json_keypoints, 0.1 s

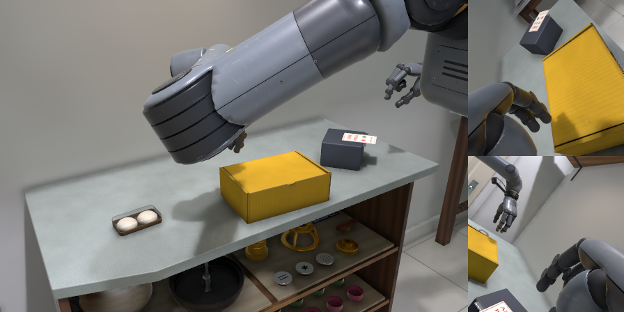R 551 -198 186, 14 56 -82, 22 79 57, 15, tips 17 24 123, 25 68 125, 6 44 75, -13 40 67. L 487 325 144, 13 15 -98, -43 90 8, 66, tips 17 -5 124, 27 -88 124, 6 -88 125, -13 -40 67. Base. Camera -350 587 522, 86 -30 -41, -34 -94 -2
{"right": {"points": [535.1, -264.8, 284.2, 547.6, -212.0, 175.7, 555.3, -184.0, 196.1], "thumb": [16.6, 24.1, 123.5], "index": [25.5, 68.5, 125.0], "middle": [5.6, 43.7, 75.0], "ring": [-13.1, 40.3, 66.7]}, "left": {"points": [471.9, 307.4, 261.8, 469.0, 364.2, 147.7, 505.8, 286.7, 140.7], "thumb": [17.0, -5.2, 123.5], "index": [27.3, -87.5, 124.3], "middle": [5.6, -88.2, 124.8], "ring": [-13.1, -40.1, 67.2]}, "base": [0.0, 0.0, 0.000]}

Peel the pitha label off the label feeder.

{"right": {"points": [530.6, -265.2, 270.4, 543.1, -209.6, 163.3, 550.1, -181.7, 184.6], "thumb": [16.3, 23.8, 123.8], "index": [25.2, 68.7, 125.3], "middle": [5.6, 43.7, 75.7], "ring": [-13.1, 41.0, 66.8]}, "left": {"points": [472.2, 307.2, 261.7, 469.1, 364.3, 147.7, 506.2, 286.3, 140.6], "thumb": [17.0, -5.0, 123.5], "index": [27.2, -87.9, 124.9], "middle": [5.6, -87.8, 124.8], "ring": [-13.1, -40.2, 67.5]}, "base": [0.1, 0.0, 0.000]}
